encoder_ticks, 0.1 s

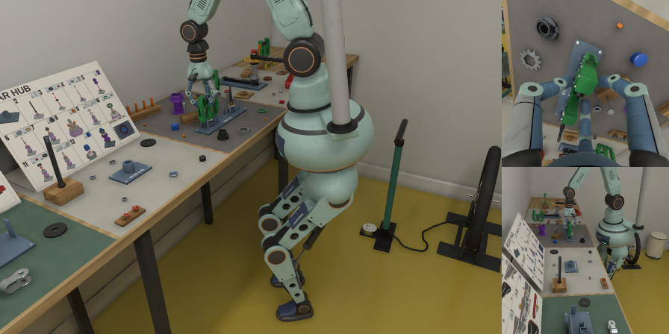R joints 21 11 129 5 34 18, 309 -130 907, -4 1 -100, 73 -69 -4, 43, tips 0 -30 146, 25 15 147, -26 15 146. Torso joints 250. Base. Camera 205 1269 1428, -3 -86 -50, -100 6 -4
2292,2174,3514,2106,2435,2250,43,0,-30,146,25,15,147,-26,15,146,250,0,0,2048

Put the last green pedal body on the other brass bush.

2305,2121,3490,2099,2514,2229,50,0,-33,146,28,17,147,-29,17,146,250,0,0,2048
